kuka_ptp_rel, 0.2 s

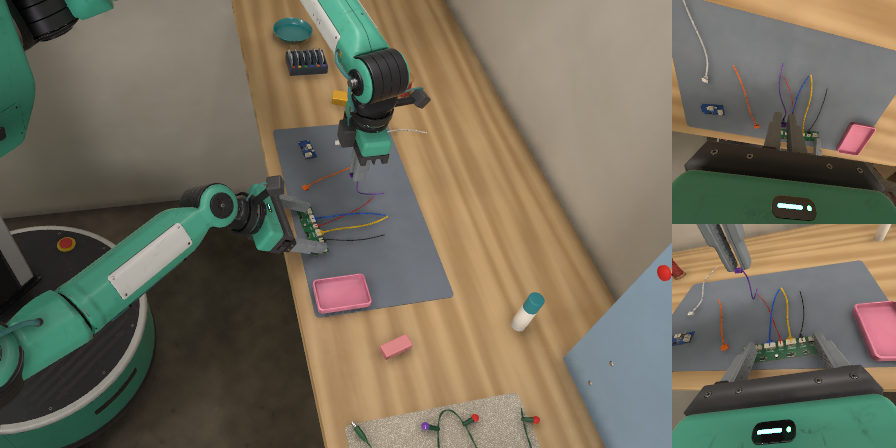R joints 73 -2 -90 83 -149 44 53, 613 292 16, 52 66 -53, 78 -62 0, 85. L joints 116 51 -123 86 -73 80 75, 641 393 95, -1 -1 -100, 73 -69 0, 9. Torso joints 503. Camera 921 -278 870, -25 56 -79, 84 53 10

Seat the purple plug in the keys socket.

L: PTP_REL {A1 -1.82, A2 0.37, A3 -0.83, A4 4.48, A5 -2.25, A6 -3.69, A7 6.65}
L: GRIP(6.3)
